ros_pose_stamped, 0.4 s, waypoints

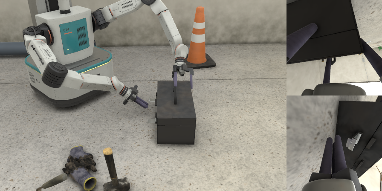R 586 152 48, 58 53 -62, -25 84 49, 9. L 701 342 145, 46 -51 -73, 74 68 -1, 116. Camera 1680 -912 1023, -62 59 -51, 70 71 -3
right_pose: {position: {x: 0.5858, y: 0.1525, z: 0.0484}, orientation: {x: -0.035, y: 0.899, z: 0.283, w: 0.333}}
right_gripper: {position: 0.0090}
left_pose: {position: {x: 0.7015, y: 0.3420, z: 0.1451}, orientation: {x: 0.372, y: 0.852, z: -0.151, w: 0.337}}
left_gripper: {position: 0.1160}

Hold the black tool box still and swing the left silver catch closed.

right_pose: {position: {x: 0.6001, y: 0.1640, z: 0.0848}, orientation: {x: -0.035, y: 0.898, z: 0.282, w: 0.335}}
right_gripper: {position: 0.0000}
left_pose: {position: {x: 0.6991, y: 0.3403, z: 0.1340}, orientation: {x: 0.372, y: 0.856, z: -0.143, w: 0.329}}
